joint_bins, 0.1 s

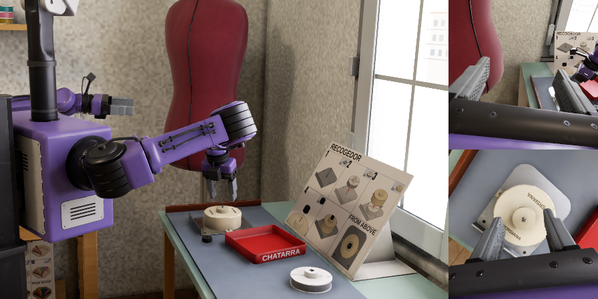R joints 112 28 62 94 77 71 22, 579 -83 807, 29 9 -95, 37 -93 2, 58. L joints 79 105 110 132 -36 -14 134, 500 281 1044, 81 -59 -7, -59 -80 -12, 94. Torso joints 592. Base. Camera -565 -1204 1313, 70 68 -22, 70 -71 2

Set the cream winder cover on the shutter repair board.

128 128 128 128 128 128 128 157 128 128 128 128 128 128 128 255 128 128 128 128
